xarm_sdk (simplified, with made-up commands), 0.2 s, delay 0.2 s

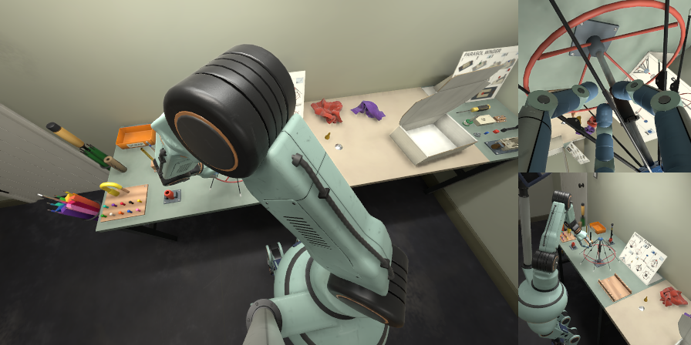R 414 294 173, 49 -36 -79, 83 -9 55, 18, tips 0 -17 147, 15 9 147, -15 8 147. Base. Camera 35 199 774, 45 -8 -89, -18 -98 0
arm.set_servo_cartesian([413.8, 293.6, 172.8, 145.2, 15.0, 73.9])
arm.set_gripper_position(108)
arm.move_thumb(0.0, -16.6, 147.1)
arm.move_index(15.1, 8.9, 147.0)
arm.move_middle(-14.7, 8.2, 146.5)
base.move(0.0, 0.0, 0.0)

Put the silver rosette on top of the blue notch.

arm.set_servo_cartesian([396.3, 307.5, 212.5, 145.2, 15.0, 73.9])
arm.move_thumb(0.0, -16.5, 147.1)
arm.move_index(15.0, 8.8, 147.0)
arm.move_middle(-14.8, 8.4, 146.5)
base.move(0.1, 0.1, 0.0)
